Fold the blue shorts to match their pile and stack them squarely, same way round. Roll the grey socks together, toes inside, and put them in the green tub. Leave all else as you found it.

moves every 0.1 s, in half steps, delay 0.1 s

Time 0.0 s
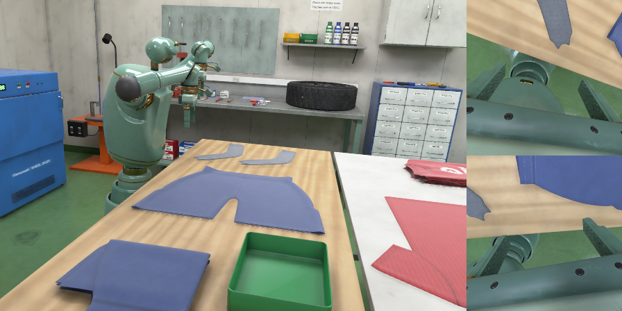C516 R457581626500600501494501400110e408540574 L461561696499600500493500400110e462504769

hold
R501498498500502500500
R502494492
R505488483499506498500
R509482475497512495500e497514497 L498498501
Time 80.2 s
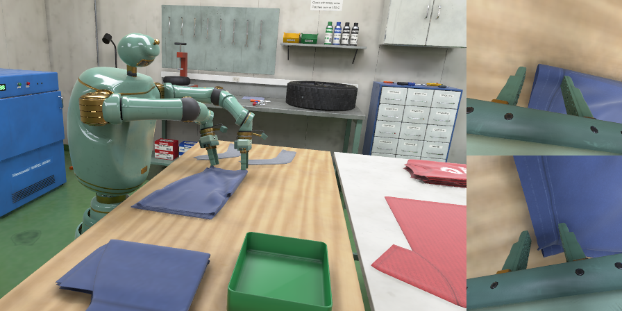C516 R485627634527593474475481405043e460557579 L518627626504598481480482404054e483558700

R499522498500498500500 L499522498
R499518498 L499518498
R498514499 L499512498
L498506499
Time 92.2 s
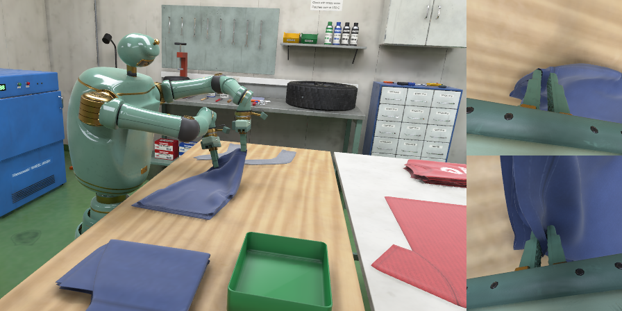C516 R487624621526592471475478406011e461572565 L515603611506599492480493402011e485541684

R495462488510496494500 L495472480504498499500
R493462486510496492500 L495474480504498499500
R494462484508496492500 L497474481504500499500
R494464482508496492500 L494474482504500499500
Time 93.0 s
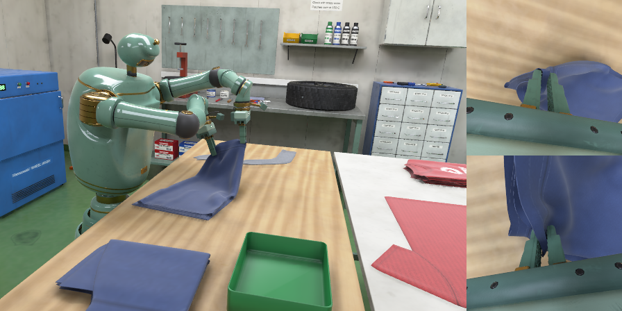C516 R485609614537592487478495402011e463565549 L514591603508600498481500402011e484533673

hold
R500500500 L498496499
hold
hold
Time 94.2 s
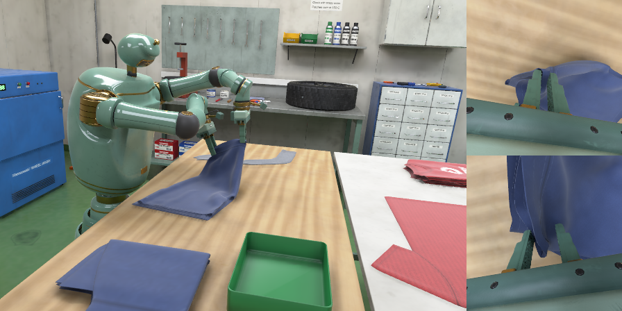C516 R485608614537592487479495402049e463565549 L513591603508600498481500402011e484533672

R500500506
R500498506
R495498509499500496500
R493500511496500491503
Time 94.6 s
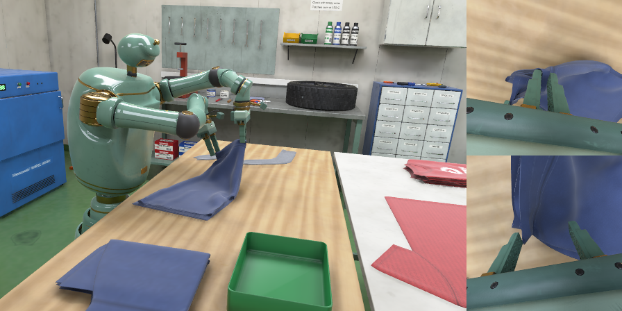C516 R485608616537592487479495402071e463565550 L513591603508600498481500402011e484533672

R491500516495500488500
R492500521494502484500
R496502524494502484500
R499502527494502484500
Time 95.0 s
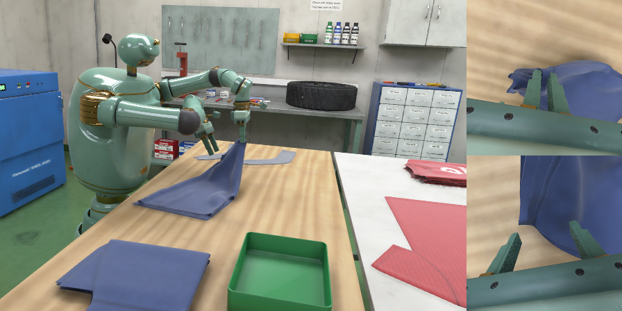C516 R484608619544589485478494403074e463562555 L513591603508600498481500402011e484533672

R502504530494502482500
R505504535494502484497
R506502533495500486500
R503502526497500489500
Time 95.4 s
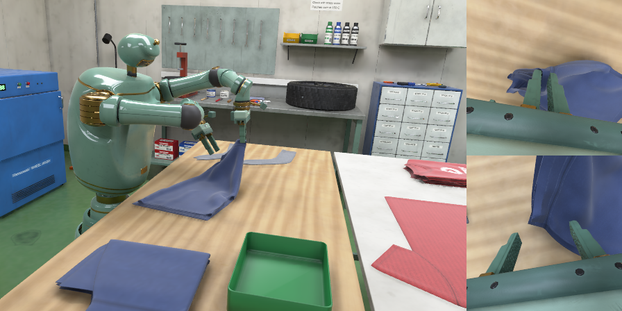C516 R484610625554581480475492403074e463560565 L513591603508600498481500402011e484533672

R500500515
hold
hold
hold
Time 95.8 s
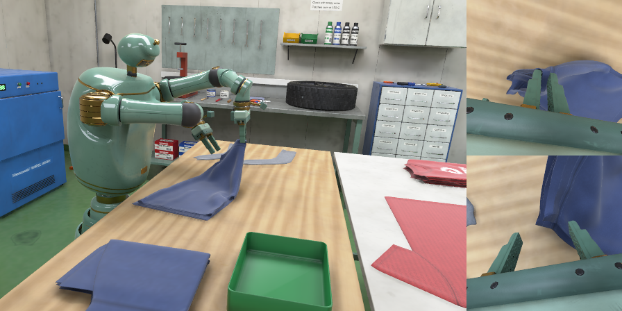C516 R485610629559577478474492404071e462560570 L513591603508600498481500402011e484533672

hold
hold
hold
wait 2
R500500500500502500500
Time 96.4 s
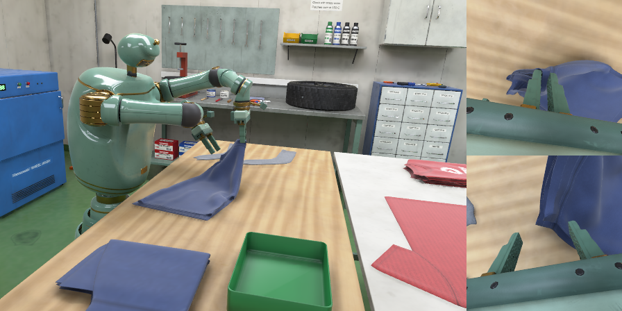C516 R485610629559577478475492404071e462560570 L513591603508600498481500402011e484533672

R500500500500504500504
R501500498499506502500
R499500498499510504509e498482508
R501500496498514506500
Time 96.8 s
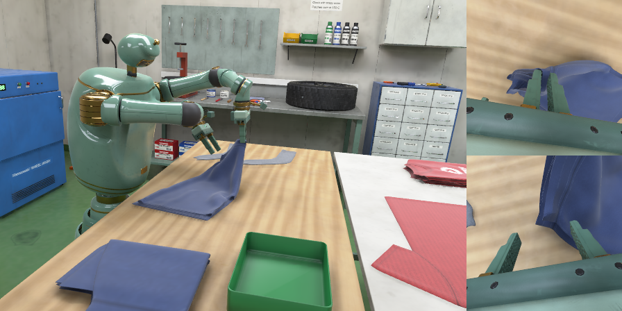C516 R485610629558578476472491404075e462559570 L513591603508600498481500402011e484533672

R503500497498516506504
R503504495500516506500
R506504493500516506505
R506506491498518506500
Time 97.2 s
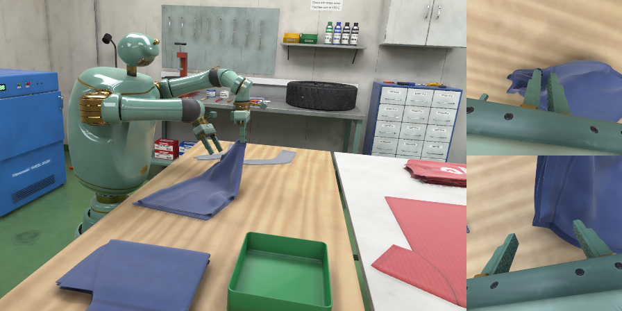C516 R486611628551580469462489408084e461556573 L513591603508600498481500402011e484532672

R506506493498518506505
R508506494498516506500e497490512
R508508492500516506505e497482512
R510508492500518506500e497490512
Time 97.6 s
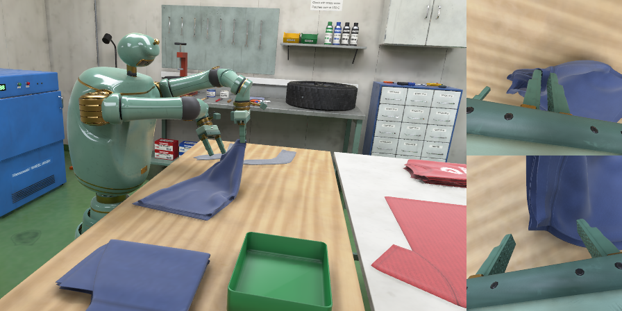C516 R488613627543582462450486414094e461554576 L513591603508600498481500402011e484532672

R510510492498516506500
R513516491499512504500
R517522490499508502500
R522536489
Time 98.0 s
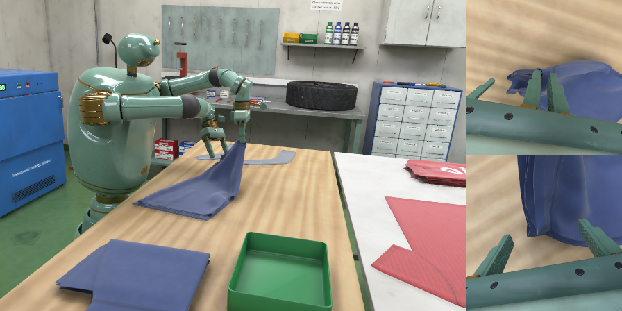C516 R491615625534583457441483421099e460554578 L513591603508600498481500402011e484533672

R526546488
R524546486
R519540484500498500496
R510528480
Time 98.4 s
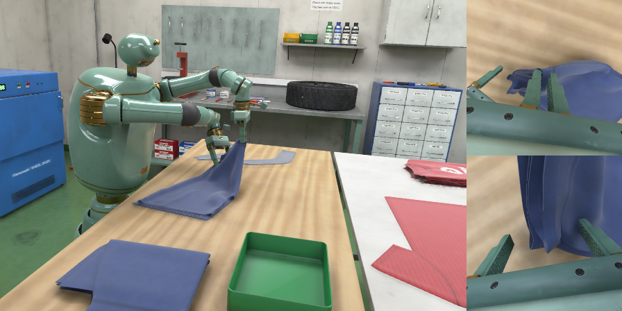C516 R496624622533583456440482422099e460562578 L514591603508600498481500402011e484533672

R498514475500500500493
R489504470
R485500469
R486500476500500500497
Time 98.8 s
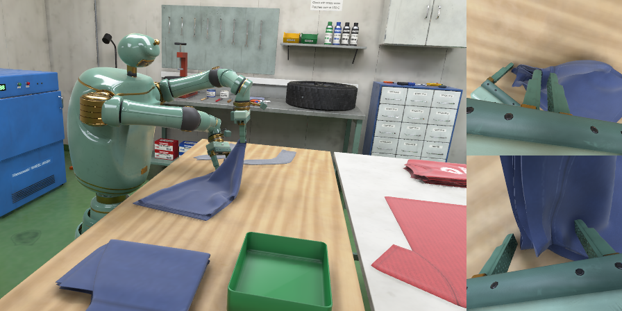C516 R497629617533583456441482422087e461564573 L513591603508600498481500402011e484533672

R490500485
R493500494e501506490
hold
hold
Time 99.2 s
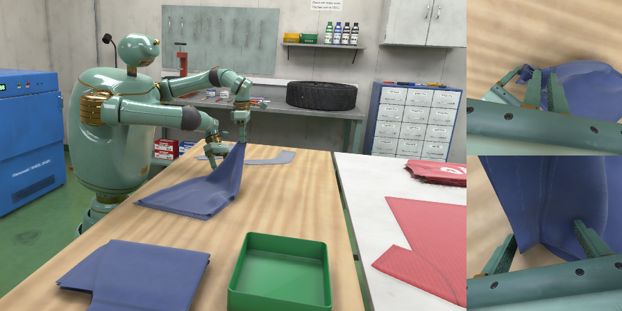C516 R495629613533583456441482421084e462564568 L513591603508600498481500402011e484533672

hold
hold
hold
R501498498502500501497 L498494501
R503500497503500503494 L496490501
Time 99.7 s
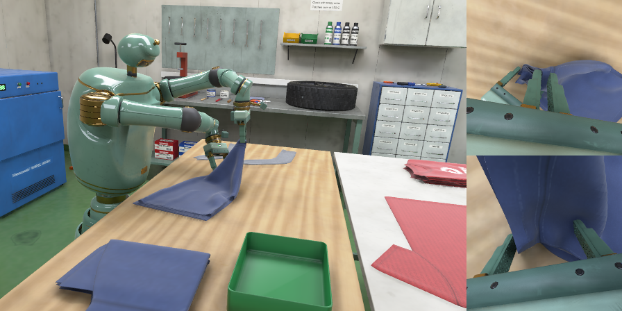C516 R494629613533583456441482422084e462564568 L513591603508600498481500402011e484533672

R505500495503500505500 L493486502
R508500494504500507497 L491484502
R508502494504500507500 L491482502
R508502494504500507496 L491482502
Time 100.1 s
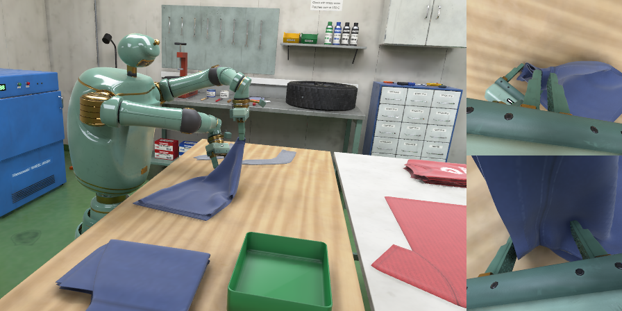C516 R496629612529586459441482421075e462565566 L512588603508600498481500402011e483531673

R508502494504500507500 L491480502
R506502493505500505497 L491482502
R506500493503500505500 L492484500
R505500495503500505500 L494488500
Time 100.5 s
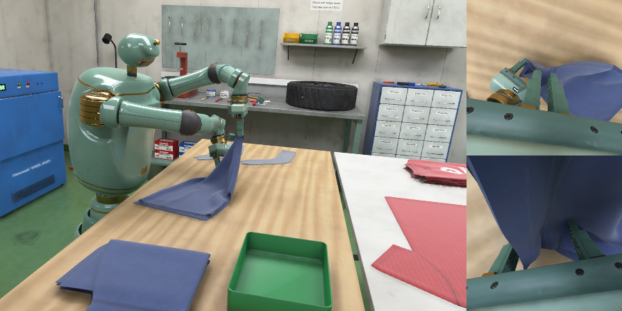C516 R498630611525589461442482420069e462566564 L511585603508600498481500402011e482529673

L496492501
hold
hold
hold
R501502496500500500490
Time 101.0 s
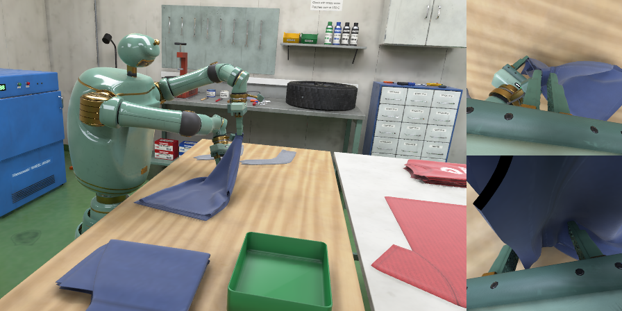C516 R499630610523590462443481420069e463567564 L510584603508600498481500402011e482528673

R502504494500500500490
R502504494500500500494
R500502494500500500490
R499500496500500500492
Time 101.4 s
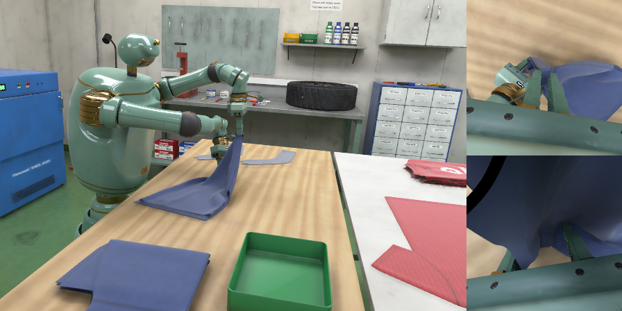C516 R499630609523590462443481420049e462567563 L510584603508600498481500402011e482528673

R499500496501500498490
R499500496
R497502495500500500492
R499502496
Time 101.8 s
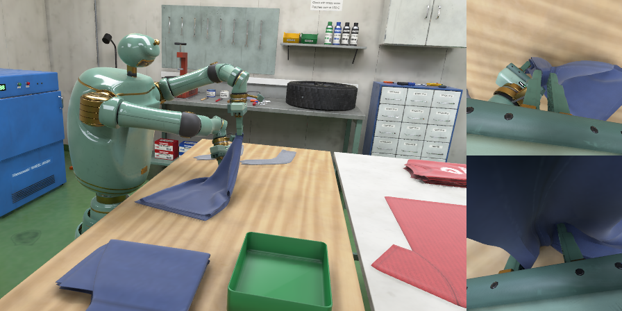C516 R499631608524589462442482420031e463567562 L510584603508600498481500402011e482528673

R499500496500500500493
R499500496 L500496500
R499500496500500500492
R497502495
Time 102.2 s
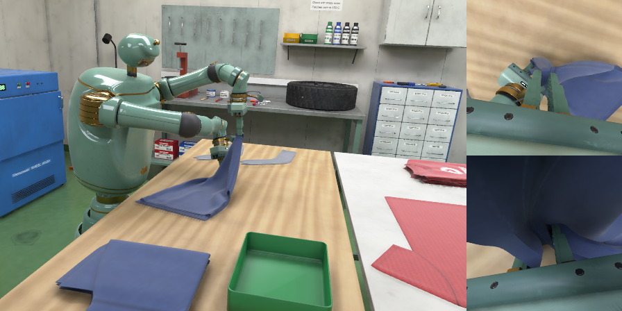C516 R499631607524589462442482420016e463567561 L510584603508600498481500402011e482528673

R497502495
hold
hold
R500500500500500500492
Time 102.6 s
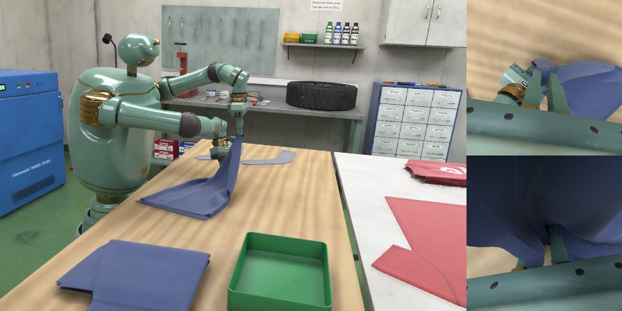C516 R499631607524589462443482420016e463567560 L510584603508600498481500402011e482528673

R500500500500500500492
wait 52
R496496501 L500500500
R491494502502498501500 L502502501
R484490504502496501500 L506504502
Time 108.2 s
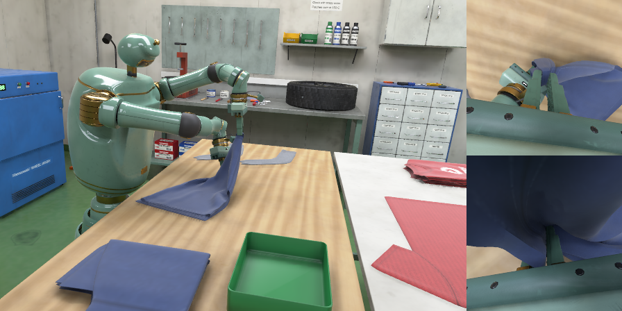C516 R499631607524589462443481420008e463567560 L510584603508600498481500402011e482528673

R478484504504494501500 L508508500
R476478506504492501495 L510512501
R473476507504492501500 L510514501
R473474509504492501500 L510516501
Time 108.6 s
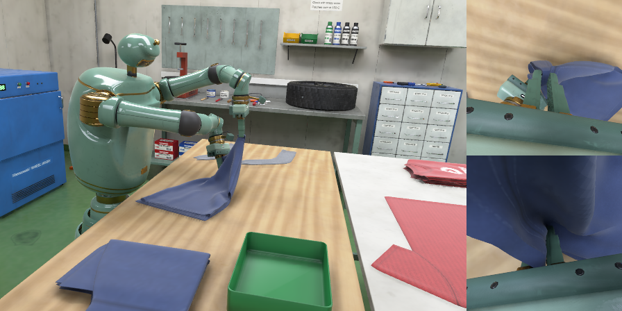C516 R495628608525590465446483417005e463564557 L512586603508600498481500402011e483529673

R473472509504492501500 L510516501
R473472509504492501500 L508516502
R475472510506492502500 L506516502
R477472510506490502500e499490487 L504516501500502500500
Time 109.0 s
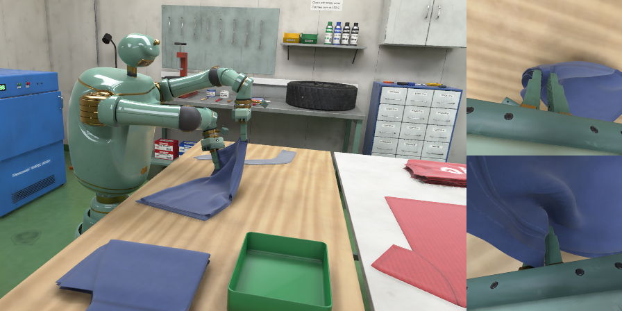C516 R489622609527592470452486414005e463560555 L515590604508600498481500402011e484532672

R479470509506488502500 L504518501
R479470509506488502500 L503518503498502499500
R478470511506488502500 L503518505498504499500
R478470511507488504500 L503516505
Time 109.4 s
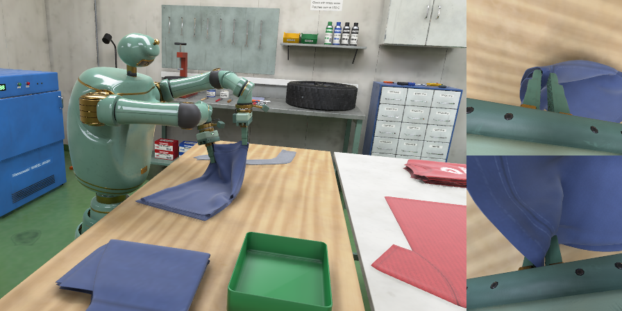C516 R484616611528593477459489409005e463557552 L516594604508600498479500402011e485535673

R479468509507488504500 L503516505498502499500
R481466507506488502500 L503518505
R481466509506488502500e499490489 L500518506500502500500
R483468510506490502500 L500518506
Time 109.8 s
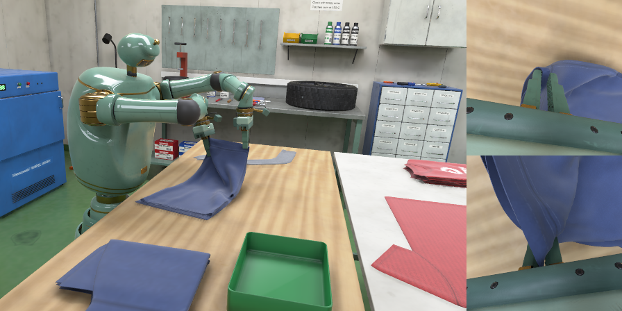C516 R480609613528595484468493405005e463553549 L517598605508600497478499403011e485538674

R488472507506492502500 L501516504500502500500
R490478506504494501500 L499510504498502499500
R493486504502496499500 L499506502498502499500
R495492503 L499502502
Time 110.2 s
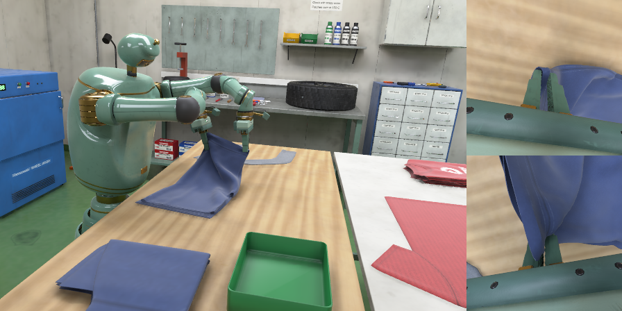C516 R477603615528596490474497403005e463551548 L517602606508600496476498403011e486540676

R498496501500498500500
hold
hold
hold
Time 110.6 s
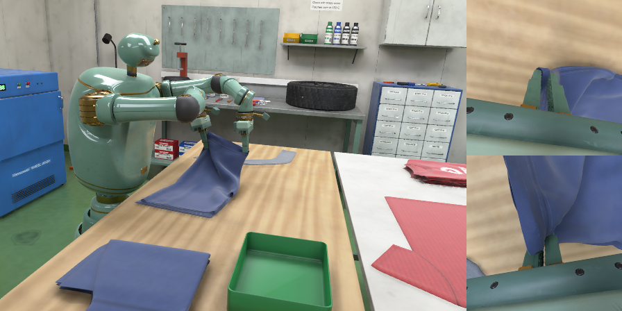C516 R477603615528596490475497403005e463551548 L517602606507600496476498403011e486540676

R499494498502500499500 L499492496
R498488493 L498486491502500499500
R497478489504500499500 L498480485504502499500
R495472486507500498500 L497474481506502500500
R494470482507500498500 L496470476507502498500
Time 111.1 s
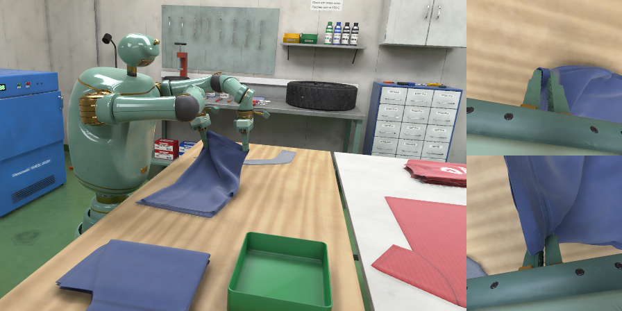C516 R477600614528596492475499403005e462550545 L517600604508600498475500403011e486539673

R495472480507502498500e494492469 L497468474507502498500
R493472480507502498500e493496471 L495470474507502498500
R493474480507500498500 L495472474507502498500
R494474478507500498500 L495472474507502498500
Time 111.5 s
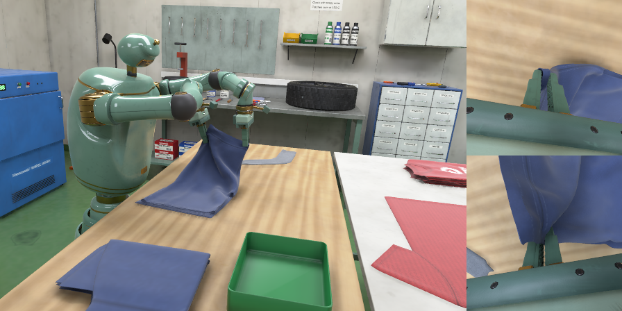C516 R476594609530595497474505403005e461548538 L516593599509600503474505404011e484535665

R494476478507500498500 L495474474505504497500
R494476478509500498500 L493474471505504497500
R492478475509500496500 L492476469507502498500
R490478475509498496500 L492478469507502498500
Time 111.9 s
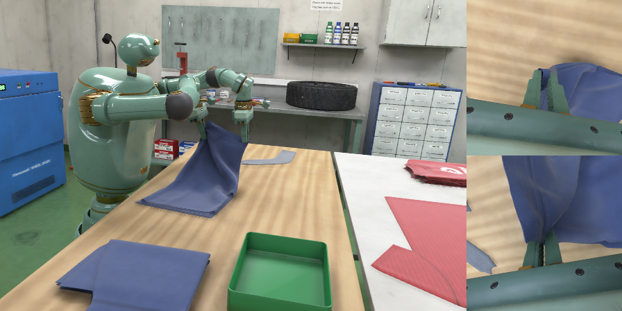C516 R475589604531595503474511404005e458546531 L515588593510599507472510405011e481532656

R492480475507498498500 L491480471505502497500
R494486482506500500500 L493484480503502497500
R495490488504500499500 L495488486
hold
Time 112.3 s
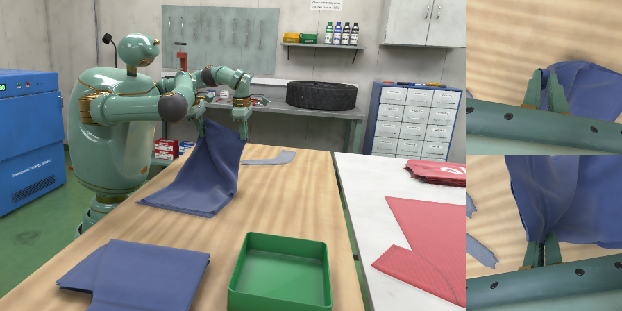C516 R473586599533594509475518405005e455547523 L513584587512599511471514405011e478530648

R498498499501500498500 L498498499500500500500
hold
hold
hold
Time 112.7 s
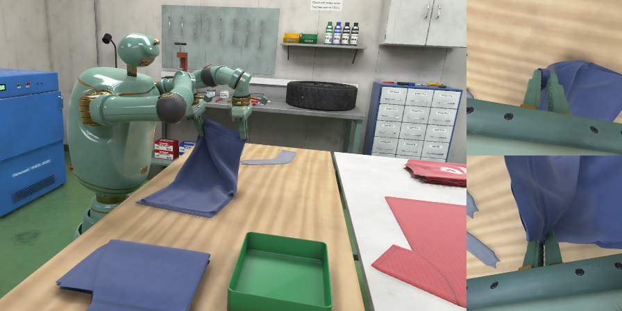C516 R473585598534594510476519405005e455547522 L513583586512599511471515406011e478530647

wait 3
B500494500
B500484500
B500472500
B500462500
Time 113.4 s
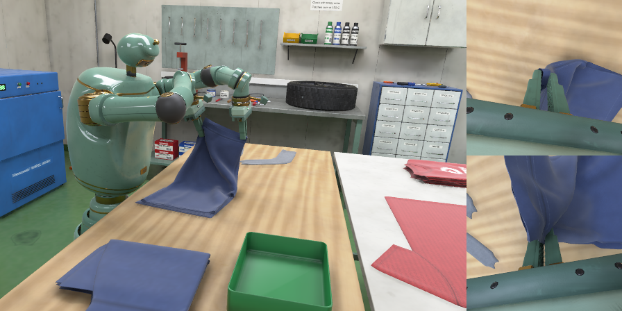C516 R473585596533594509475518405005e454547519 L513583584512599511471514405011e477530644

B500454501
B499448501
B499447500
B500447500
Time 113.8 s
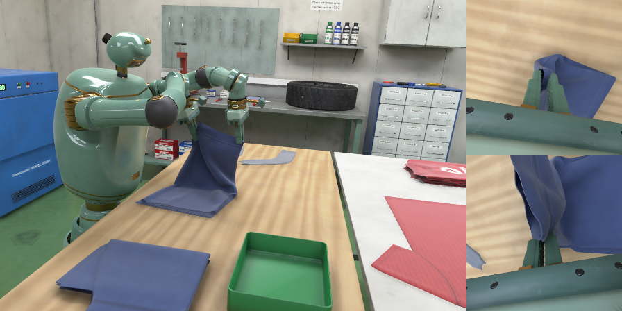C516 R468585577533594510476519405005e450547500 L509583564512599511471514405011e473530625

B500451500
B499457500
B499467500
L499498504500500500500 B500478500
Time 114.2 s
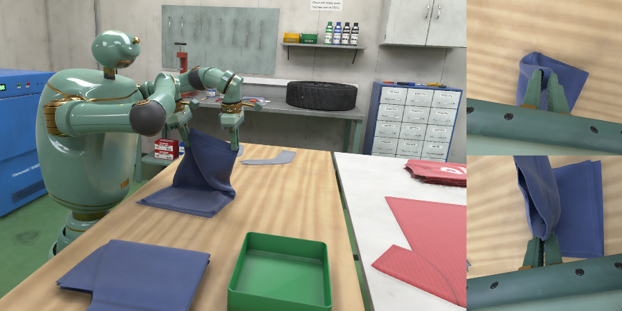C516 R464585555534594510476519405005e446547479 L504583543512599512471515406011e468530604

B500490500
hold
hold
hold
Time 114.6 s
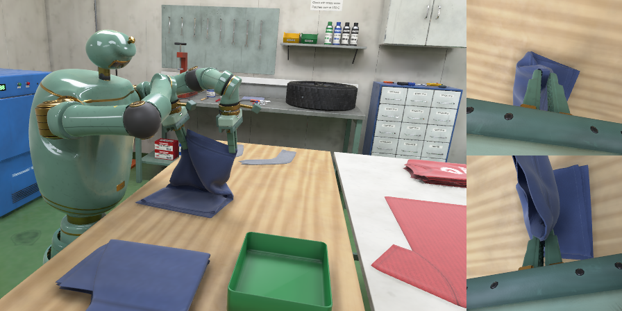C516 R463585550533594510476519405005e444547473 L503583538512599512471515406011e467530598

hold
hold
hold
hold
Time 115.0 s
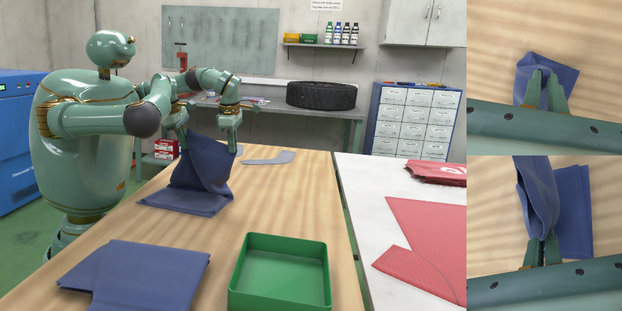C516 R463585550534594510476519405005e444547473 L503583538512599512471515406011e467530598

hold
hold
hold
hold
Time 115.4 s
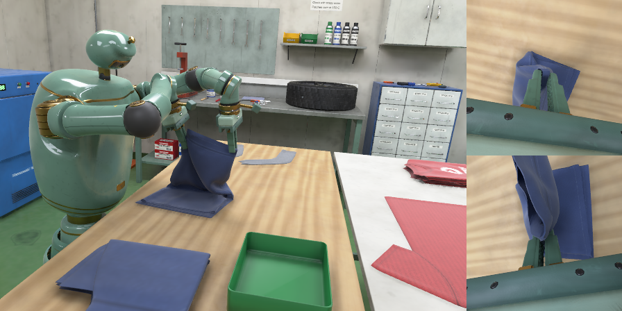C516 R463585550534594510476519405005e445547473 L503583538512599512471515406011e467530598

hold
hold
hold
hold
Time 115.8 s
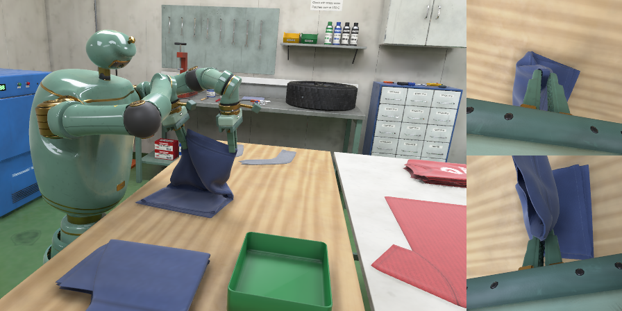C516 R463585550534594510476519405005e445547473 L503583538512599512471515406011e467530598

hold
hold
hold
hold
hold
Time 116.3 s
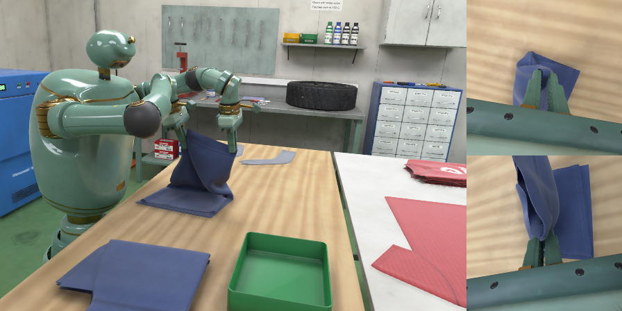C516 R463585550534594510476519405005e445547473 L503583538512599512471515406011e467530598

hold
R499498504 L499498504 B500498500
R500498508 L500498508 B500497500
R499498510 L499498510 B500495500
R500498515 L500498515 B500493500
R502498517 L502498517 B500491500
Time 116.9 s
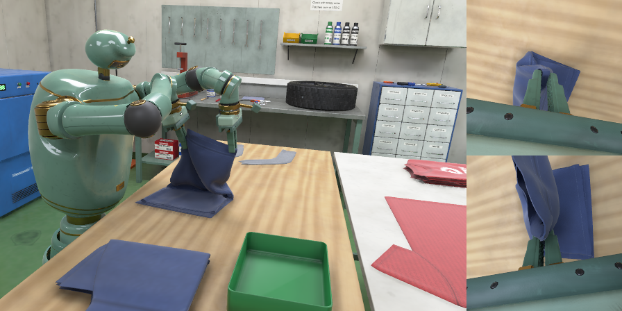C516 R463585550533594510476519405005e445547473 L503583538512599512471515406011e467530598

R503498519 L503500519 B500490500
R503498521 L504500522 B501489500
R503498526 L503500526 B501487499
R503500528 L503498528 B500486499
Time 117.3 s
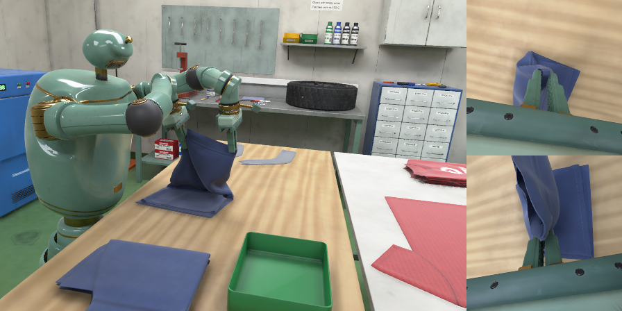C516 R463585550534594510476518405005e446546473 L503583538512599512471515406011e468529599

R502498530 L502498530 B500485500
R504498530e511504530 L502498532 B501485500
R504498530e510506532 L504498532 B501484500
R504498530 L506500531 B500484500
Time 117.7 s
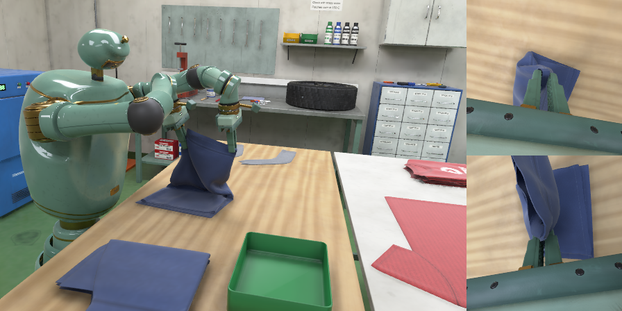C516 R463585550533594509476518405005e447545473 L503583538512599512471515406011e468528599

R504498532 L504498530 B500484500
R502498532 L502498532 B501484499
R504498530 L504498530 B501485499
R505498526 L505500526 B500486500
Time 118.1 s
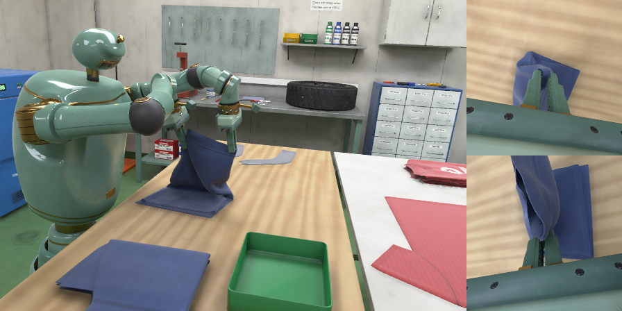C516 R463585550534594509475518405005e447545473 L503583538512599511470515406011e468528599

R503498528 L503498528 B500486500
R502498525 L502498525 B500487500
R503498519 L501500519 B500489500
R502498517 L501500519 B501491500
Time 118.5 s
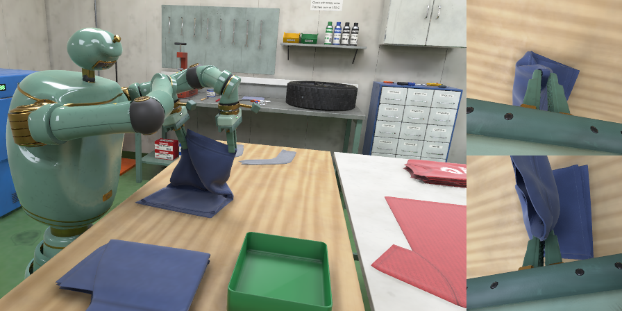C516 R463585550533594510475518405005e447544473 L503583537512599512470515406011e467528598

R502498517 L502498517 B501492500
R501498513e502506515 L501498513 B500494500
R500498508 L500498508 B500496500
B500497500
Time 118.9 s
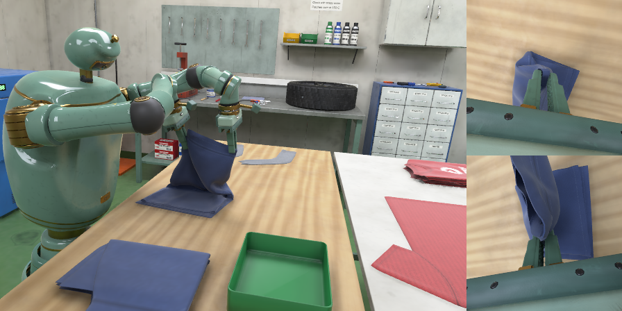C516 R463585550533594510475518405005e447545473 L503583537512599512470515406011e467528598

L499500502
hold
R498498501
hold
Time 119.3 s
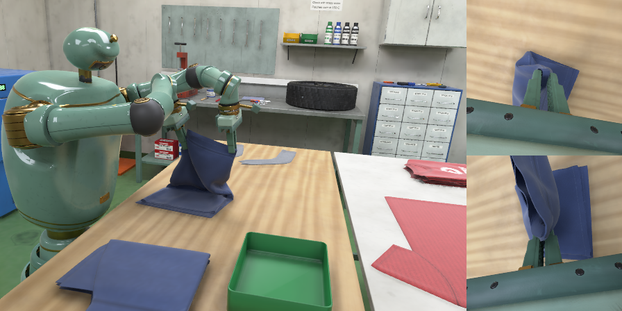C516 R463585549534594510475519405005e447545472 L503583537512599512471515406011e467528598

hold
hold
hold
hold
